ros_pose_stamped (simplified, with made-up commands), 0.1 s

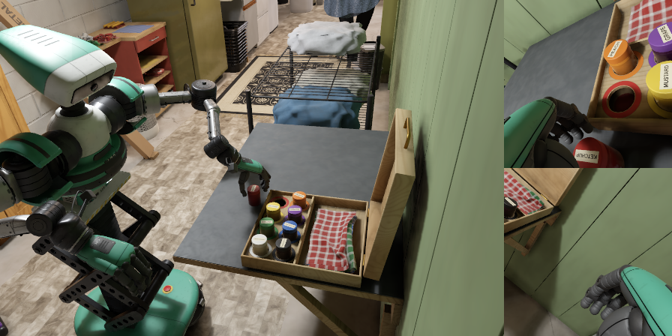R 426 -373 201, 14 2 -99, 99 9 14, 35, tips 15 22 124, 21 71 125, 4 72 125, -13 72 122, -27 73 109. L 529 172 56, 0 1 -100, -81 -59 -1, 58, tips 15 -10 124, 21 -83 126, 3 -84 126, -13 -84 122, -27 -86 109. Base. Camera 881 -825 837, -28 79 -55, 96 28 -8
right_pose: {position: {x: 0.4263, y: -0.3735, z: 0.2005}, orientation: {x: 0.671, y: 0.739, z: 0.053, w: 0.045}}
right_gripper: {position: 0.0346}
right_thumb: {thumb_x: 0.0146, thumb_y: 0.0221, thumb_z: 0.1240}
right_index: {index_x: 0.0208, index_y: 0.0715, index_z: 0.1252}
right_middle: {middle_x: 0.0043, middle_y: 0.0718, middle_z: 0.1253}
right_ring: {ring_x: -0.0125, ring_y: 0.0718, ring_z: 0.1218}
right_little: {little_x: -0.0272, little_y: 0.0734, little_z: 0.1095}
left_pose: {position: {x: 0.5286, y: 0.1715, z: 0.0558}, orientation: {x: -0.892, y: 0.452, z: 0.002, w: 0.005}}
left_gripper: {position: 0.0580}
left_thumb: {thumb_x: 0.0152, thumb_y: -0.0102, thumb_z: 0.1244}
left_index: {index_x: 0.0211, index_y: -0.0827, index_z: 0.1255}
left_middle: {middle_x: 0.0035, middle_y: -0.0836, middle_z: 0.1258}
left_ring: {ring_x: -0.0126, ring_y: -0.0841, ring_z: 0.1218}
left_little: {little_x: -0.0275, little_y: -0.0862, little_z: 0.1088}
base: {forward: 0.0000, left: 0.0000, turn_left: 0.000}

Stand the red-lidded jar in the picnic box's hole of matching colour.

right_pose: {position: {x: 0.4261, y: -0.3735, z: 0.2003}, orientation: {x: 0.671, y: 0.739, z: 0.053, w: 0.045}}
right_thumb: {thumb_x: 0.0148, thumb_y: 0.0219, thumb_z: 0.1240}
right_index: {index_x: 0.0208, index_y: 0.0716, index_z: 0.1252}
right_ring: {ring_x: -0.0125, ring_y: 0.0712, ring_z: 0.1218}
right_little: {little_x: -0.0272, little_y: 0.0730, little_z: 0.1094}
left_pose: {position: {x: 0.5287, y: 0.1715, z: 0.0563}, orientation: {x: -0.892, y: 0.452, z: 0.001, w: 0.005}}
left_gripper: {position: 0.0515}
left_thumb: {thumb_x: 0.0152, thumb_y: -0.0152, thumb_z: 0.1244}
left_index: {index_x: 0.0211, index_y: -0.0777, index_z: 0.1255}
left_middle: {middle_x: 0.0045, middle_y: -0.0776, middle_z: 0.1258}
left_ring: {ring_x: -0.0126, ring_y: -0.0791, ring_z: 0.1218}
left_little: {little_x: -0.0275, little_y: -0.0803, little_z: 0.1088}
base: {forward: -0.0001, left: -0.0001, turn_left: 0.000}
